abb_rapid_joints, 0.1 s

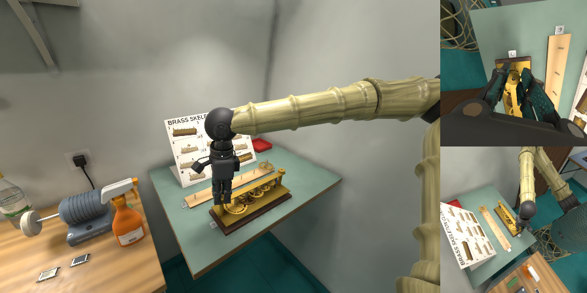R joints 135 47 63 129 -62 -79 -12, 530 -136 970, 0 0 -100, 99 -10 0, 23. Torso joints 472. Base. Camera 138 -25 1350, 86 -24 -46, -27 -96 0
MoveAbsJ [135.1,46.6,63.2,128.6,-61.8,-78.8,-12.2], vmax, fine, tool0;
g_MoveTo 23.3;
Set_torso [472.2];
Set_base [0.0,0.0,0.0];

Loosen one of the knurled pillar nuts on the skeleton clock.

MoveAbsJ [131.9,47.4,66.8,128.6,-63.1,-81.3,-37.7], vmax, fine, tool0;
g_MoveTo 14.7;
Set_base [0.1,0.0,0.0];
